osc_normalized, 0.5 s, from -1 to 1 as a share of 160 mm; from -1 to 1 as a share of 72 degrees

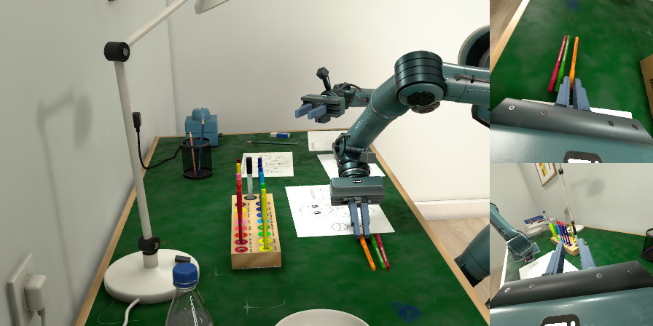R 539 -164 178, 54 84 0, 84 -54 -1, 26. L 445 216 20, -2 76 -65, 100 2 0, 8. Base. Camera 624 1404 594, 5 -94 -33, -100 -3 -4

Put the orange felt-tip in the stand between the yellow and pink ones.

[0.000, 0.000, 0.000, 0.000, 0.000, 0.000, 0.52, 0.209, -0.136, 0.352, -0.094, -0.066, 0.070, 1.00, 0.000, 0.000, 0.000]
